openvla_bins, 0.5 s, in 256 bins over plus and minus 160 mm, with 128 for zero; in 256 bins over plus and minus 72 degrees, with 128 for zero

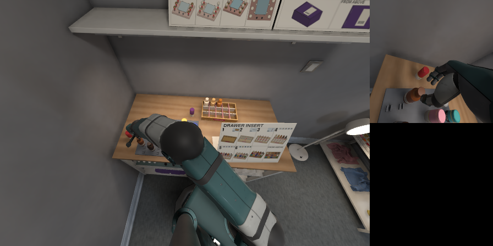R -308 79 781, 0 53 85, -77 -54 34, 37, tips 15 21 124, 24 73 125, 7 73 126. Base. Head 35 58. Camera 850, 0 -53 -85

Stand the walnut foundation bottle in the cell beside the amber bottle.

128 131 133 128 128 128 99 128 128 128 128 128 128 128 128 128 128 128 128 128 128
